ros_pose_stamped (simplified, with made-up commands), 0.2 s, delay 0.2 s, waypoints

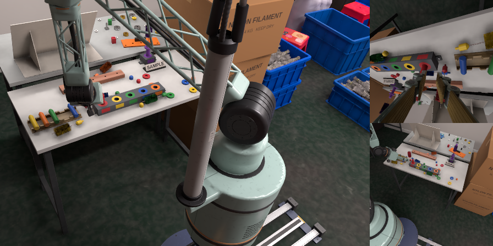R 727 187 875, 62 -38 -69, 43 90 -10, 30. Base. Camera -435 635 1858, 56 -49 -67, -57 -81 11
pose: {position: {x: 0.7266, y: 0.1866, z: 0.8747}, orientation: {x: 0.185, y: 0.899, z: -0.134, w: 0.373}}
gripper: {position: 0.0303}
base: {forward: 0.0000, left: 0.0000, turn_left: 0.000}

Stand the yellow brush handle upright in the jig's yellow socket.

pose: {position: {x: 0.7367, y: 0.2425, z: 0.8890}, orientation: {x: 0.179, y: 0.935, z: -0.162, w: 0.260}}
gripper: {position: 0.0304}
base: {forward: -0.0001, left: -0.0004, turn_left: 0.000}
